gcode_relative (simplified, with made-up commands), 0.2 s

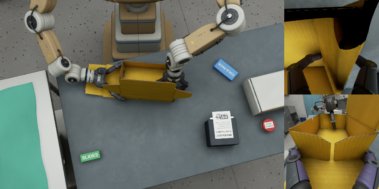R 413 -63 22, 10 97 -23, 100 -10 -1, 126, tips 0 -86 139, 0 89 137. L 453 143 4, 26 -1 -97, 11 99 1, 47, tips 0 32 130, 0 -31 130. Base. Camera 789 1 1280, -24 1 -97, 3 100 0

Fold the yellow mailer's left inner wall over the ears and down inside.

T2 G91 G1 X0.2 Y1.7 Z-0.3 A0.4 B0.1 C0.0 S46.1
